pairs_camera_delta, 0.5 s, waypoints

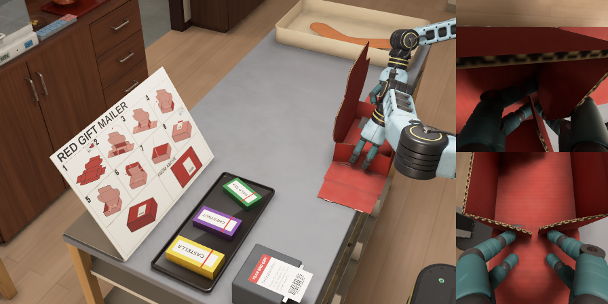R 493 -130 1527, -21 96 19, -90 -26 35, 41, tips 19 -29 131, 19 28 131, -19 28 131, -19 -28 131. L 374 24 1377, -27 80 54, -43 40 -81, 0, tips 18 14 128, 19 1 125, -19 -4 127, -19 10 132. Base. Camera 1764, -1 -77 -64

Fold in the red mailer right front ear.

R: position x=-20 y=+36 z=-43 rotation rx=+14.4 ry=+4.4 rz=-4.6 grip=-16 thumb thumb_x=+0 thumb_y=+7 thumb_z=-1 index index_x=+0 index_y=-9 index_z=-2 middle middle_x=+0 middle_y=-9 middle_z=-2 ring ring_x=+0 ring_y=+9 ring_z=-2 | L: position x=-2 y=+8 z=+6 rotation rx=+0.5 ry=+0.0 rz=+0.3 thumb thumb_x=+0 thumb_y=-9 thumb_z=-2 index index_x=+0 index_y=+9 index_z=-4 middle middle_x=+0 middle_y=+14 middle_z=-7 ring ring_x=+0 ring_y=-26 ring_z=-13 | base forward=-1 left=+0 turn_left=+0.0
